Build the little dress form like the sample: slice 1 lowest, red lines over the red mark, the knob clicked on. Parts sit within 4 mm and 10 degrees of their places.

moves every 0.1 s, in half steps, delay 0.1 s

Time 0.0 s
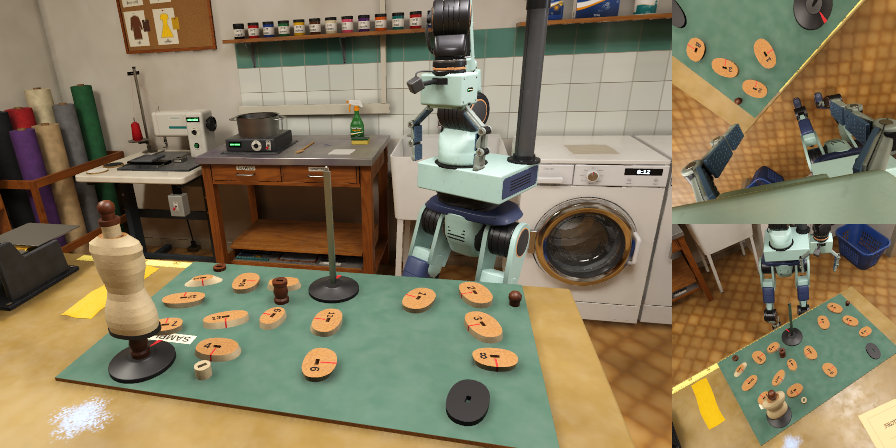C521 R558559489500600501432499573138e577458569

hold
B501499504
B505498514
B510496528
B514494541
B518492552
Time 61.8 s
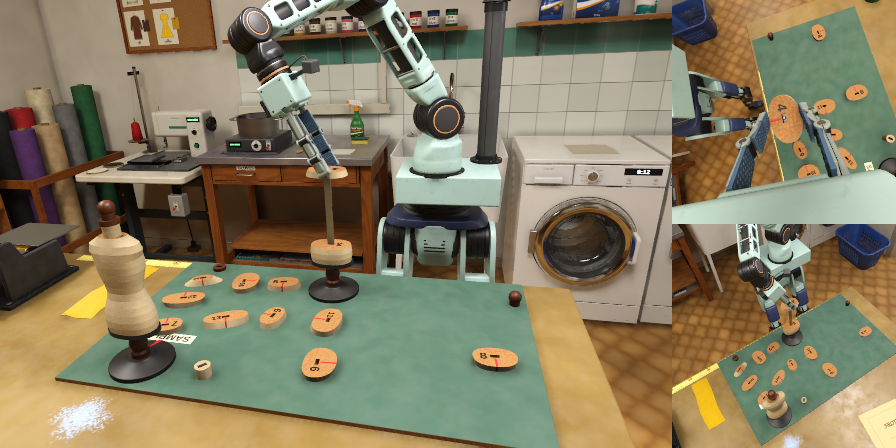C521 R496555480546588488474501403052e521470551

R500586500
R500602500e465526497
R500602500
R500594500
R501582501
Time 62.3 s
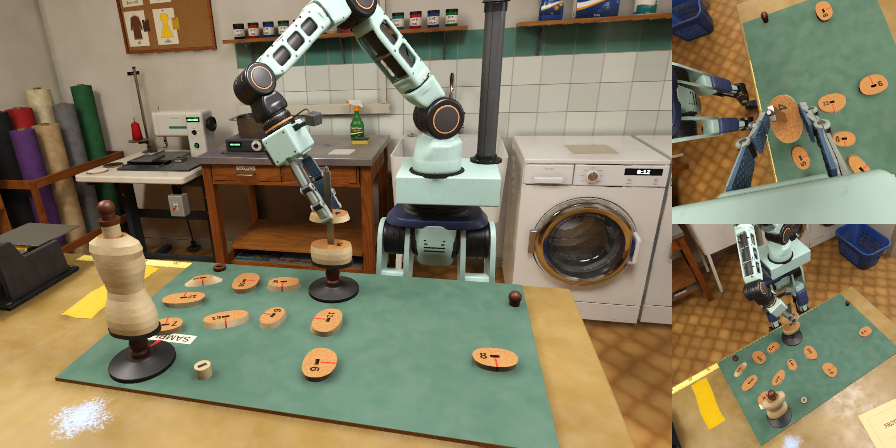C521 R496578480546588489474501403052e514476549

R500558500
R500536500
R500518500
R500508500500500500519
hold
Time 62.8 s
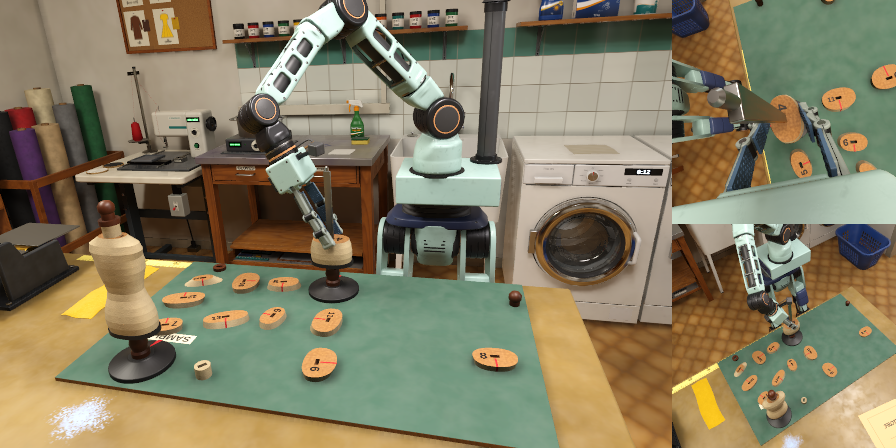C521 R496590480546588488474501403054e509481547

hold
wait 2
R500500500
hold
hold
R484488503
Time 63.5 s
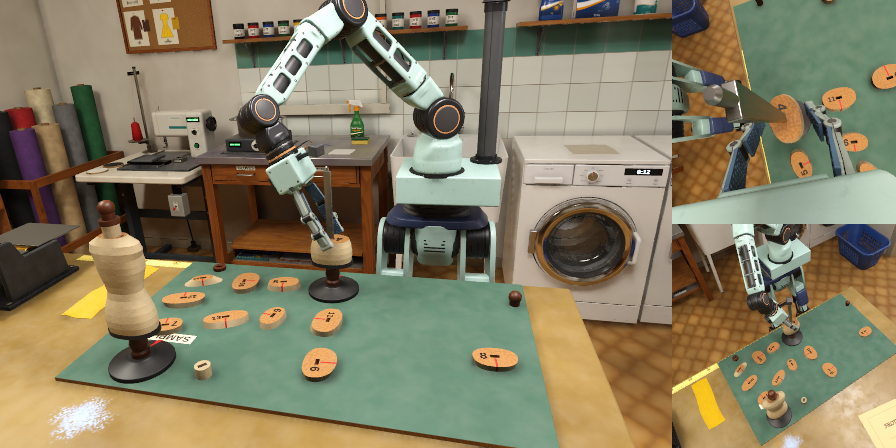C521 R496590480546588488474501403072e508481547

R463476509
R430478515500494500500
R407494516500486500496
R406534515500480500500
R417576516500478500500
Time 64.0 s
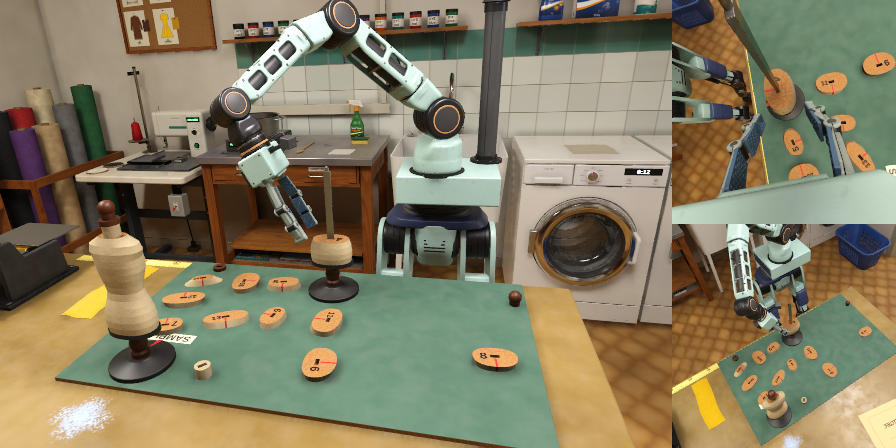C521 R477589484547588492483501401068e500491546

R447600519500482500500
R472602520500488500500
R486578515
R487550506500498503500
R491522502
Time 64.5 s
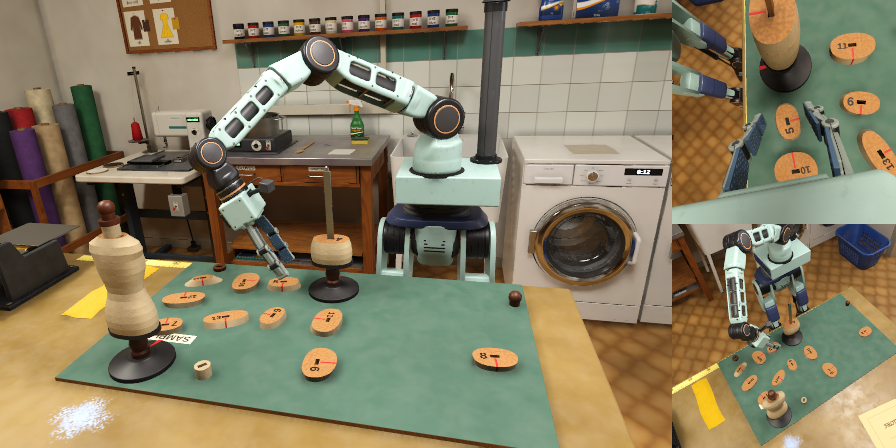C521 R468610487548588497493501400068e491506542

hold
hold
hold
R500512500
R500524500
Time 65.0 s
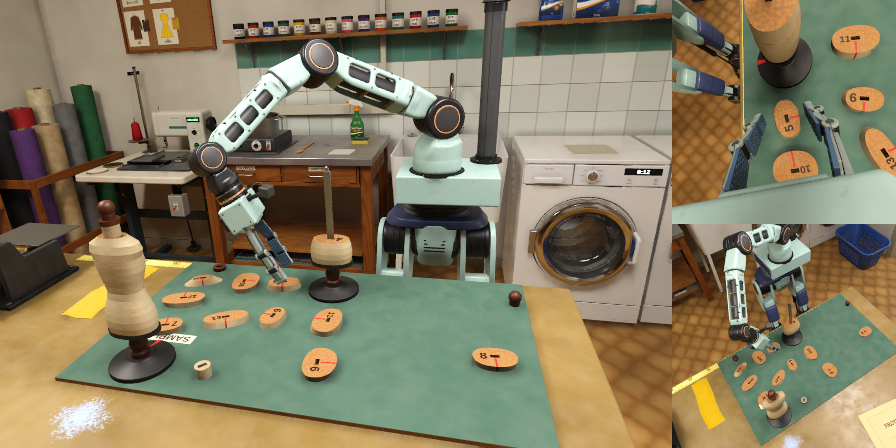C521 R468612488547588497493500400068e491508542

R500528500
R500524500
R500514500
hold
hold
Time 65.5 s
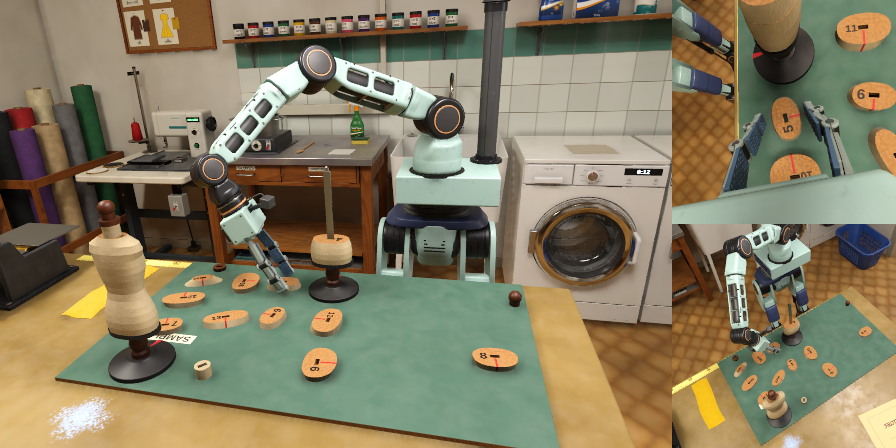C521 R468618488547588497493501400068e489511541

R500500500500500500471
hold
hold
hold
hold
hold
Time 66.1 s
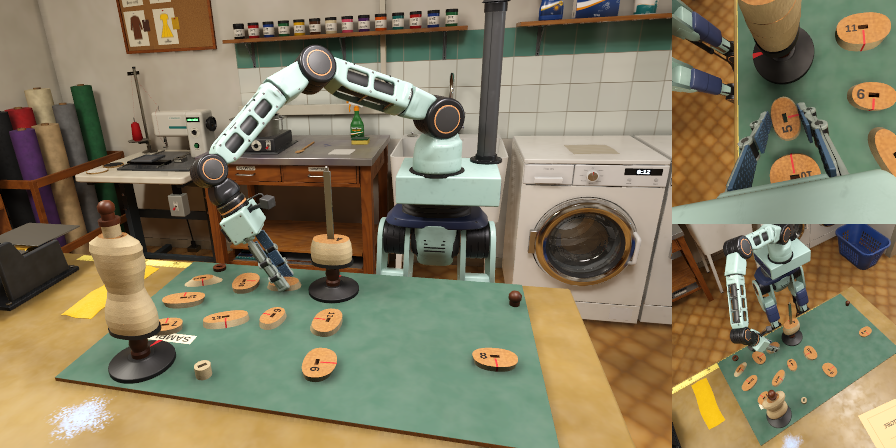C521 R468618488547588497493501400047e489511541

hold
hold
R499482499
R500460494500502500500
R500436476500514500500
R497424457500528500500
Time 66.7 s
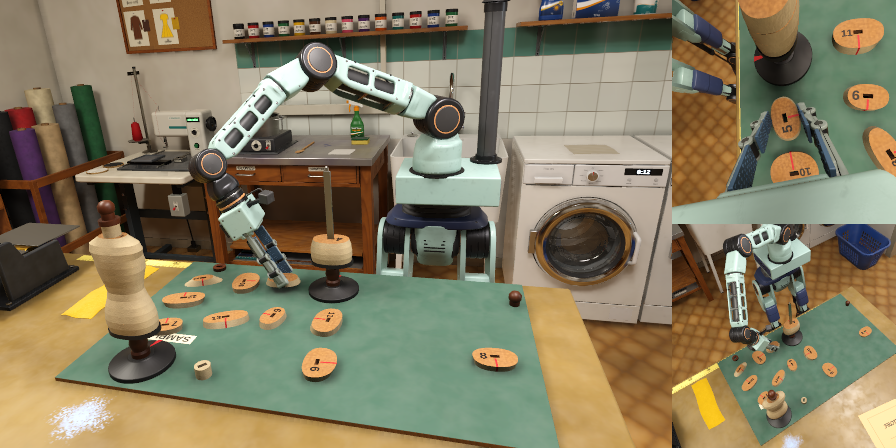C521 R468612487547588496491501400047e491507542

R495426450500544500500
R498440453499556499500
R497448457499560499500
R496452463499560499500
R496454466499560501500
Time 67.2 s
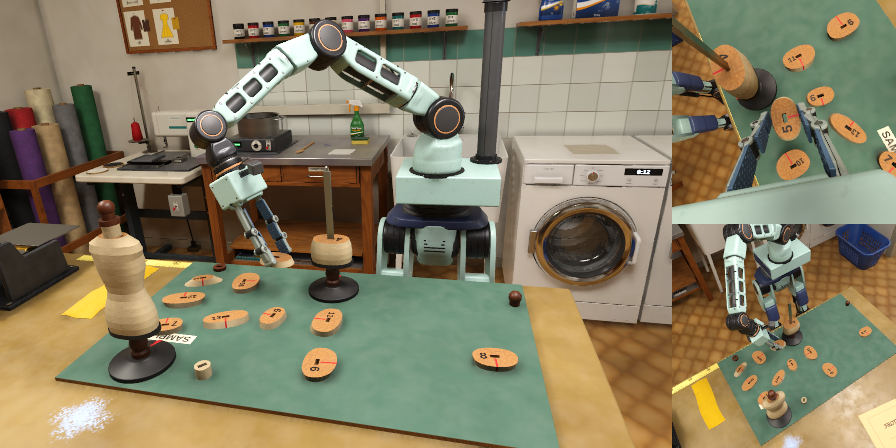C521 R467596475542588478451501413047e497496544

R496452466499562501500
R498450464500560500500
R497454467500558500500
R499452469499560499500
R500448470497560500500
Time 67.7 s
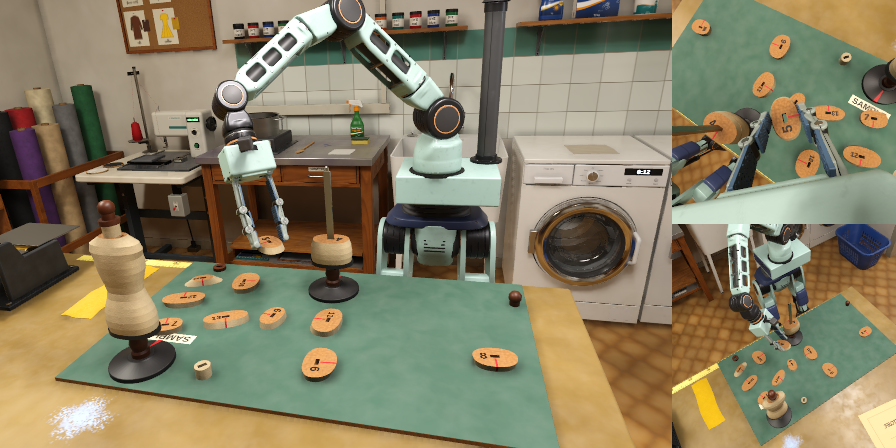C521 R466583465522588459411500454047e509481547

R500448473500560500500
R501448475500560500500
R501444477500560500500
R502444485500560500500
R505444493500560500500
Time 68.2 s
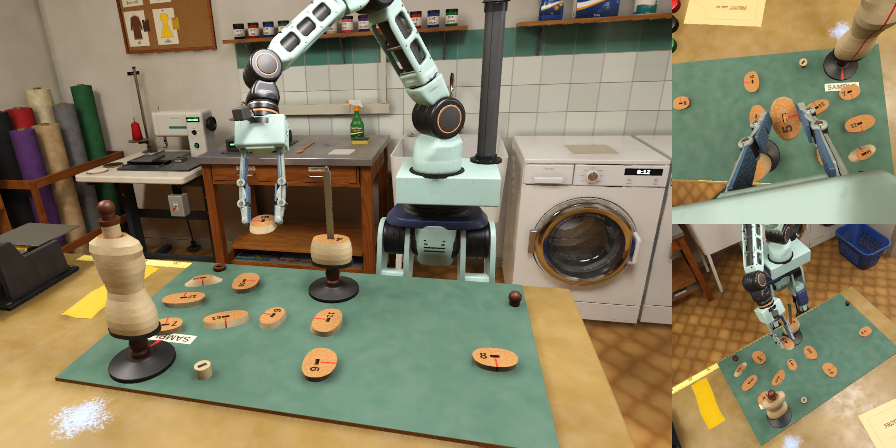C521 R466567458493588453401500516047e531466545

R508444500500560500500
R511446512500560500500
R513450523501560499500
R516456529501560499500
R518462535501562499500
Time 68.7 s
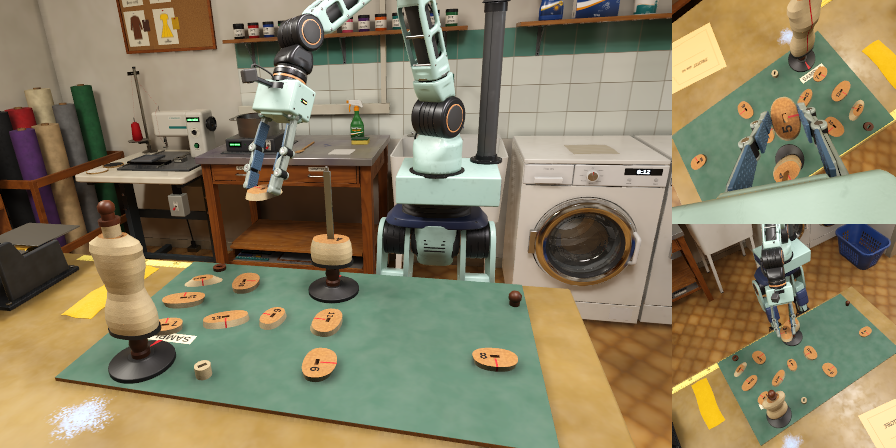C521 R468553460470588463422500563047e547461544

R522466539500562500500
R526472544500562500500
R529478544500562497500
R535482541500562497500
R542488540501562499500
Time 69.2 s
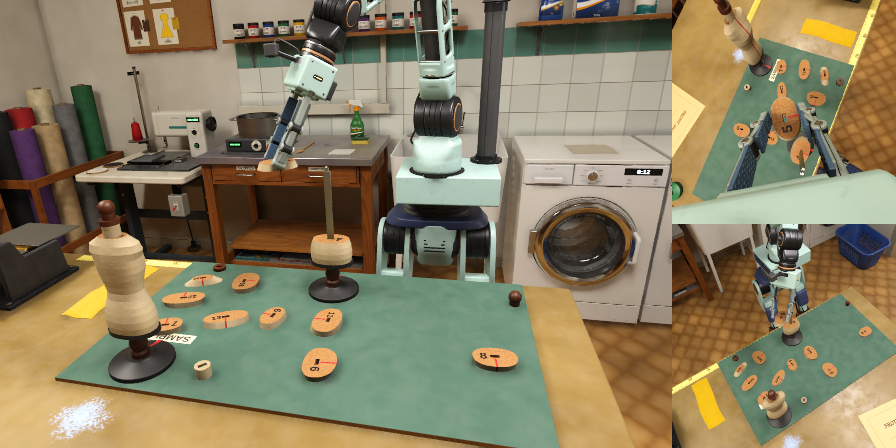C521 R475544471455588486469500595047e558458548

R553494538501560499500
R571502531501554499500
R580510520501544499500
R568512506501528499500
R545512499
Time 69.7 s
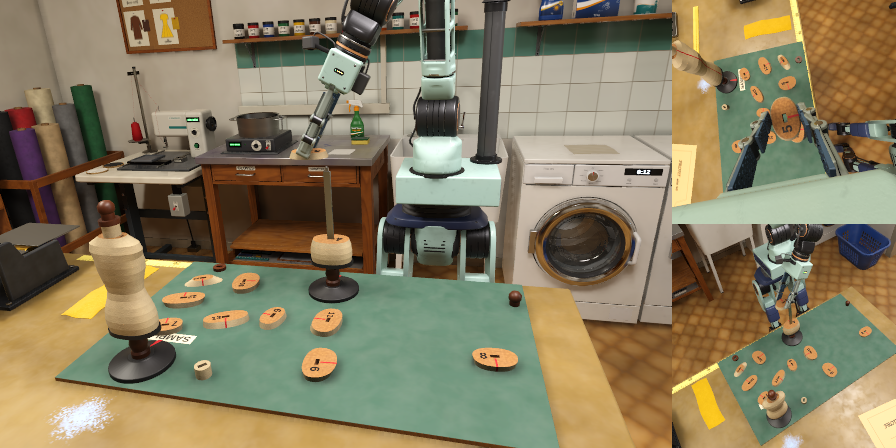C521 R491543480453588510520500598047e562457549

R521508497500504497500
hold
hold
hold
R500512500
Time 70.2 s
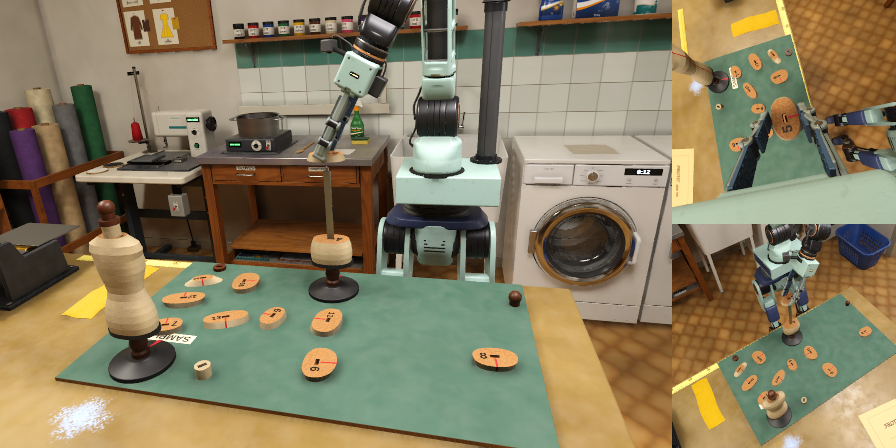C521 R497544480455588513526499597047e563457548

R499522501
R497526500
R500524500
R501516501
R501508499
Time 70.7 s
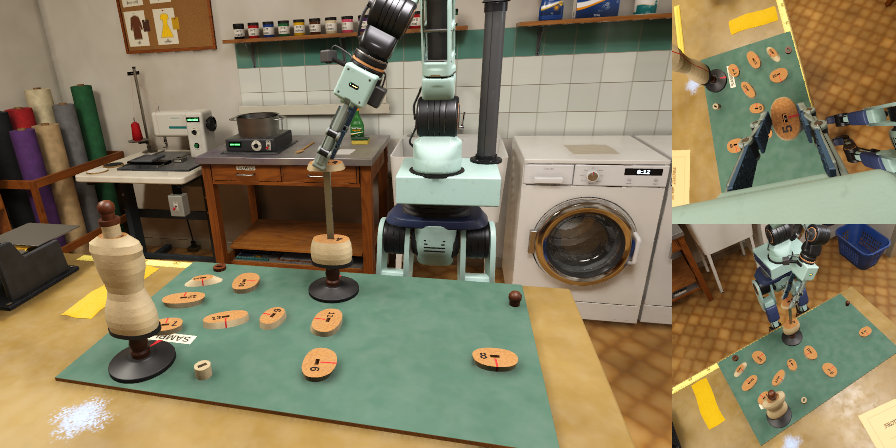C521 R497550480455588513526499597047e562458546

R501504499
R501504499
hold
R500502500
hold
